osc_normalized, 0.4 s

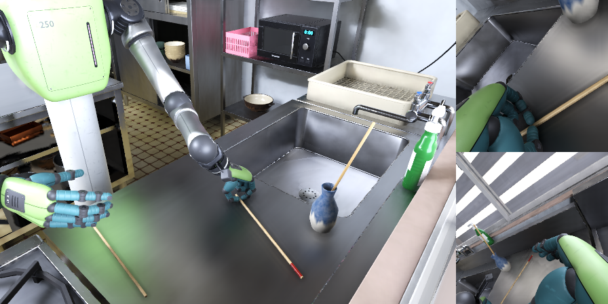R 599 -201 1044, 3 96 -29, 100 -3 1, 96, tips 15 -12 123, 21 106 124, 4 106 125, -13 107 122, -28 104 102. L 624 196 796, 1 0 -100, -34 -94 0, 0, tips 18 -36 106, 19 -53 107, 7 -45 63, -10 -43 56, -22 -42 51. Camera 1131 -377 1418, -60 61 -51, 71 70 1

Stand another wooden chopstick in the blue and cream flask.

[0.000, 0.000, 0.000, 0.000, 0.000, 0.000, -1.00, 0.000, 0.000, 0.000, 0.000, 0.000, 0.000, 0.000, 0.000, 0.000, 0.000, 0.000, 0.000, 0.000, 0.000, 0.000, -0.341, 0.122, -0.001, -0.007, 0.002, -0.002, 1.00, 0.000, 0.000, 0.000, 0.000, 0.000, 0.000, 0.000, 0.000, 0.000, 0.000, 0.000, 0.000, 0.000, 0.000, 0.000]
